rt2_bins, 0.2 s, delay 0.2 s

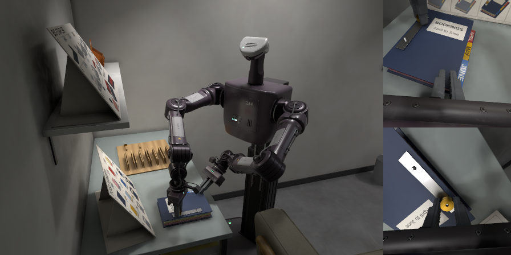R 547 -3 55, 0 -1 -100, 89 46 0, 22. L 370 -47 52, 77 -16 -61, -20 -98 0, 7. Base. Camera 1115 687 834, -63 -67 -40, -73 69 0

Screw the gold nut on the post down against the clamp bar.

0 128 128 128 129 126 37 254 128 128 128 128 128 128 235 128 128 128
